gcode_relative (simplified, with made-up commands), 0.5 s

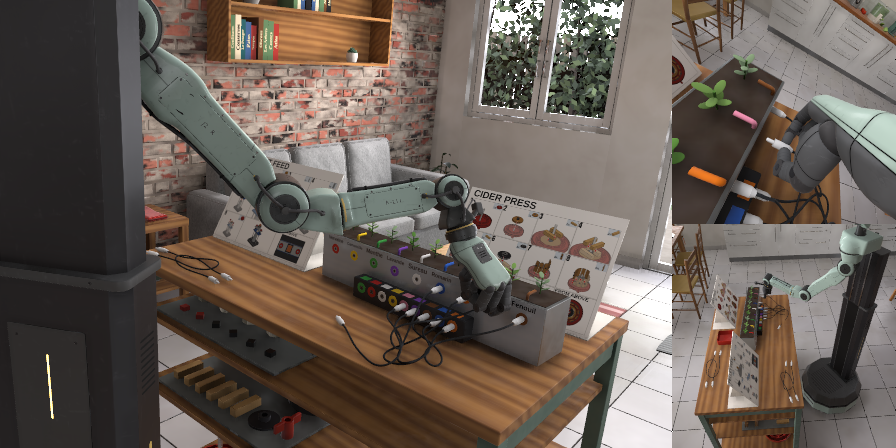R 328 -648 951, 21 6 -98, -61 -77 -18, 0, tips 22 43 128, 25 67 130, 8 54 76, -13 52 67. Base. Camera -909 -567 1468, 94 18 -28, 20 -98 5

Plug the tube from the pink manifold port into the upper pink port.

G91 G1 X4.9 Y-3.5 Z-13.5 A0.0 B0.0 C-0.2 S0.0
